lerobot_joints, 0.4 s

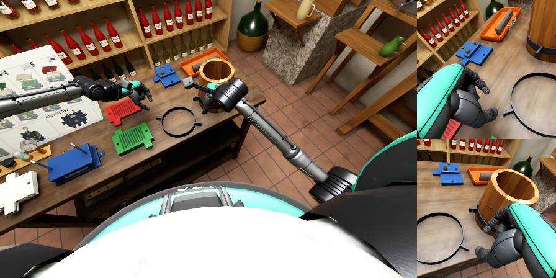R joints 11 21 -36 115 3 -76 64, 447 -49 983, 8 33 -94, 97 -25 -1, 15, tips 15 26 124, 15 69 125, 6 43 74, -10 41 66, -22 39 59. L joints 71 51 -102 86 79 -21 30, 530 167 938, -8 -32 -94, -96 26 -1, 15, tips 15 -26 125, 15 -69 125, 6 -43 74, -10 -40 66, -21 -39 60. Torso joints 420. Base. Head -8 62. Camera 66 -9 1460, 46 -7 -89, -14 -99 0
{"right_j1.pos": 11.2, "right_j2.pos": 20.9, "right_j3.pos": -35.7, "right_j4.pos": 115.1, "right_j5.pos": 2.9, "right_j6.pos": -75.5, "right_j7.pos": 63.7, "right_grip.pos": 16, "right_thumb_x.pos": 14.8, "right_thumb_y.pos": 25.8, "right_thumb_z.pos": 124.1, "right_index_x.pos": 15.1, "right_index_y.pos": 68.6, "right_index_z.pos": 125.2, "right_middle_x.pos": 6.2, "right_middle_y.pos": 43.3, "right_middle_z.pos": 74.2, "right_ring_x.pos": -10.0, "right_ring_y.pos": 40.5, "right_ring_z.pos": 66.2, "right_little_x.pos": -21.5, "right_little_y.pos": 39.2, "right_little_z.pos": 59.4, "left_j1.pos": 71.4, "left_j2.pos": 50.8, "left_j3.pos": -102.2, "left_j4.pos": 85.6, "left_j5.pos": 79.0, "left_j6.pos": -21.0, "left_j7.pos": 30.0, "left_grip.pos": 16, "left_thumb_x.pos": 14.5, "left_thumb_y.pos": -25.5, "left_thumb_z.pos": 124.6, "left_index_x.pos": 15.3, "left_index_y.pos": -68.5, "left_index_z.pos": 125.1, "left_middle_x.pos": 6.1, "left_middle_y.pos": -43.3, "left_middle_z.pos": 74.0, "left_ring_x.pos": -9.7, "left_ring_y.pos": -40.2, "left_ring_z.pos": 66.2, "left_little_x.pos": -21.1, "left_little_y.pos": -38.8, "left_little_z.pos": 59.8, "t1.pos": 419.7, "forward.pos": 0.0, "left.pos": 0.0, "turn_left.pos": 0.0, "pan.pos": -8.1, "tilt.pos": 61.9}

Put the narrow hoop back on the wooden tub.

{"right_j1.pos": 8.0, "right_j2.pos": 19.7, "right_j3.pos": -36.9, "right_j4.pos": 109.2, "right_j5.pos": -2.4, "right_j6.pos": -68.8, "right_j7.pos": 67.2, "right_grip.pos": 16, "right_thumb_x.pos": 14.9, "right_thumb_y.pos": 26.0, "right_thumb_z.pos": 124.4, "right_index_x.pos": 15.0, "right_index_y.pos": 68.1, "right_index_z.pos": 124.8, "right_middle_x.pos": 6.0, "right_middle_y.pos": 43.6, "right_middle_z.pos": 74.1, "right_ring_x.pos": -10.0, "right_ring_y.pos": 40.6, "right_ring_z.pos": 65.9, "right_little_x.pos": -21.3, "right_little_y.pos": 39.3, "right_little_z.pos": 59.0, "left_j1.pos": 70.5, "left_j2.pos": 52.1, "left_j3.pos": -100.9, "left_j4.pos": 84.2, "left_j5.pos": 89.5, "left_j6.pos": -21.8, "left_j7.pos": 16.7, "left_grip.pos": 16, "left_thumb_x.pos": 14.7, "left_thumb_y.pos": -25.8, "left_thumb_z.pos": 124.2, "left_index_x.pos": 14.9, "left_index_y.pos": -68.9, "left_index_z.pos": 124.9, "left_middle_x.pos": 6.3, "left_middle_y.pos": -43.5, "left_middle_z.pos": 74.1, "left_ring_x.pos": -9.8, "left_ring_y.pos": -40.2, "left_ring_z.pos": 66.3, "left_little_x.pos": -20.8, "left_little_y.pos": -38.7, "left_little_z.pos": 59.8, "t1.pos": 419.5, "forward.pos": 0.1, "left.pos": 0.3, "turn_left.pos": 0.0, "pan.pos": -8.1, "tilt.pos": 61.9}
